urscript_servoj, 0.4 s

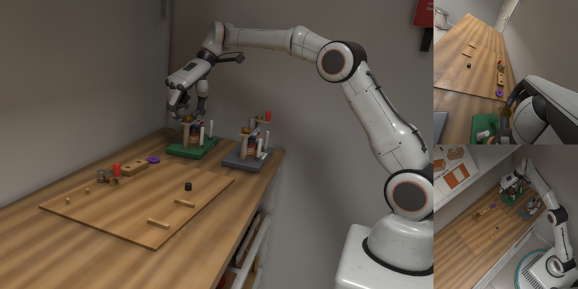R joints 16 36 56 4 102 -117, 718 -53 976, -1 -2 -100, 39 92 -2, 12, tips 23 42 154, 25 89 156, 9 61 99, -14 57 89, -30 56 80. Torso joints 363. Base. Camera 168 930 1276, 39 -87 -31, -90 -43 9
servoj([0.2805, 0.6290, 0.9777, 0.0762, 1.7743, -2.0502])
rq_move(232)
set_thumb([0.023, 0.042, 0.154])
set_index([0.025, 0.089, 0.156])
set_middle([0.009, 0.061, 0.099])
set_ring([-0.014, 0.057, 0.089])
set_little([-0.030, 0.056, 0.080])
set_torso([0.363])
set_base([0.000, 0.000, 0.0000])

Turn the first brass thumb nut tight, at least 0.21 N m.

servoj([0.2468, 0.3549, 1.3885, 0.2165, 1.1530, -1.3282])
rq_move(255)
set_thumb([0.025, 0.048, 0.152])
set_index([0.026, 0.083, 0.154])
set_middle([0.009, 0.062, 0.092])
set_ring([-0.014, 0.058, 0.082])
set_little([-0.030, 0.058, 0.075])
set_base([0.000, 0.000, -0.0002])
